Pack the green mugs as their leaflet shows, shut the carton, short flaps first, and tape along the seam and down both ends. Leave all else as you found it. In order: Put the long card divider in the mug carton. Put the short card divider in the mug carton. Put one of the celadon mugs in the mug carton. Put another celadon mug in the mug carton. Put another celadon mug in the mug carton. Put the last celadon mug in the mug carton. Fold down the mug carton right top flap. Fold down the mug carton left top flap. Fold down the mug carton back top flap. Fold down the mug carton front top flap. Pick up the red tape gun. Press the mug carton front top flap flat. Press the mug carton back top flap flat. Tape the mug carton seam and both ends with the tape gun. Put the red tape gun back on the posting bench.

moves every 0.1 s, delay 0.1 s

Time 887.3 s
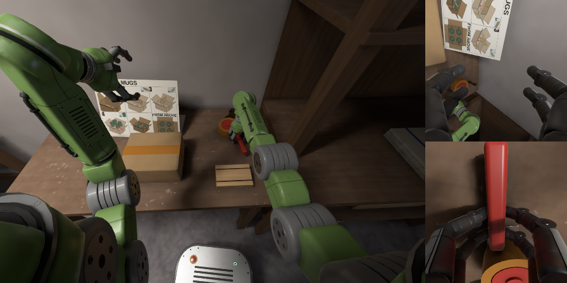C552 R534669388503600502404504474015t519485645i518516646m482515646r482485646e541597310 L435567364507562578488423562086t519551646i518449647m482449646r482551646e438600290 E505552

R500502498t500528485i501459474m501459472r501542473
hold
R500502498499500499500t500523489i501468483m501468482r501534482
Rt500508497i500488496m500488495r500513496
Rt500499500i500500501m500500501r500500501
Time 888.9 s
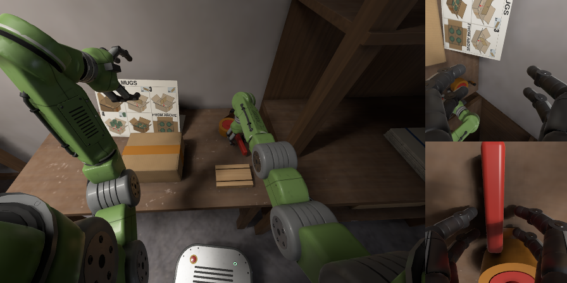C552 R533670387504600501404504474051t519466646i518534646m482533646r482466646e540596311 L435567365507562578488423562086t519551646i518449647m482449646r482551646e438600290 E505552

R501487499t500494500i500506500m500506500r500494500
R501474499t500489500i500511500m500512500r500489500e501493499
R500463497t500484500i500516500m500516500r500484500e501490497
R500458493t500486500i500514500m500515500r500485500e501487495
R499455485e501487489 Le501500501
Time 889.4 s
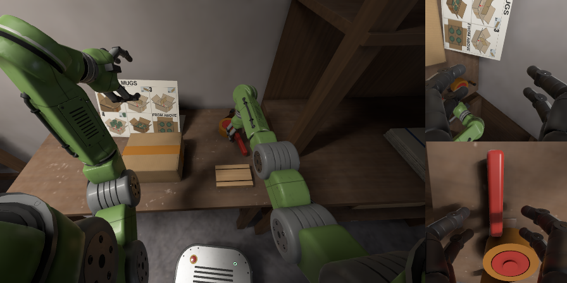C552 R533660387504600501404505474078t519453647i518546646m482546647r482454647e540595309 L435568364507562578488423562086t519551646i518449647m482449646r482551646e438601290 E505552

R498456476
R498458469i500502500e500498479
R498461467
R499468472
R499477479
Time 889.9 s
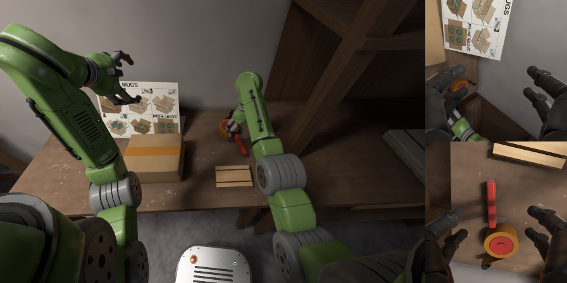C552 R532640374504600503404505474090t519447646i518553646m482553646r482447647e541594299 L435570365507562578488423562086t519551646i518449647m482449646r482551646e438603290 E505552

R499489488
R500496496
hold
hold
hold
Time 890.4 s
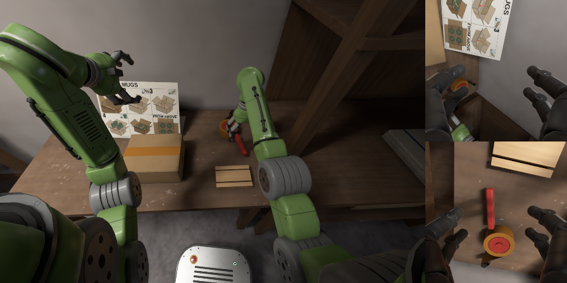C552 R532636370504600501404505474090t519447646i518553646m482553646r482447647e541591295 L435570365507562578488423562086t519551646i518449647m482449646r482551646e438603290 E505552

hold
hold
hold
hold
hold
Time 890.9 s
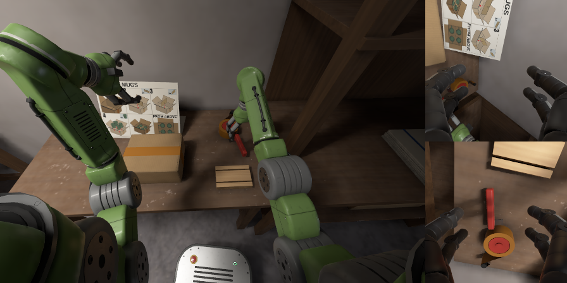C552 R532635370504600501404504474090t519447646i518553646m482553646r482447647e541591295 L435570365507562578488423562086t519551646i518449647m482449646r482551646e438603290 E505552

hold
hold
hold
hold
hold
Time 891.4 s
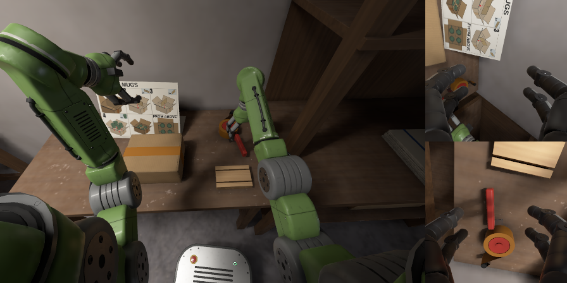C552 R532636370504600501404504474090t519447646i518553646m482553646r482447647e541591295 L435570365507562578488423562086t519551646i518449647m482449646r482551646e438603290 E505552

done
